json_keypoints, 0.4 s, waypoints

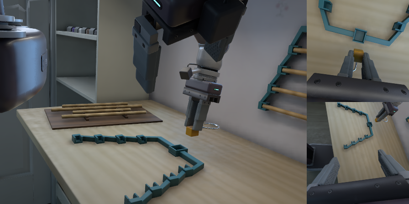R 303 -195 280, 23 64 -73, 92 10 37, 94. L 539 155 77, -18 -4 -98, -22 98 0, 23. Base. Camera 131 -526 315, 37 90 -23, 93 -37 7
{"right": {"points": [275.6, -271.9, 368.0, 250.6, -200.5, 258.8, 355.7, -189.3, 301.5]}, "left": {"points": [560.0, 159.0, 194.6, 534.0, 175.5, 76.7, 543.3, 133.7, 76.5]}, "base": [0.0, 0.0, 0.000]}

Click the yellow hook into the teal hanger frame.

{"left": {"points": [561.1, 150.7, 194.7, 538.2, 157.5, 76.7, 541.1, 137.8, 76.7]}, "base": [-0.1, 0.1, 0.000]}
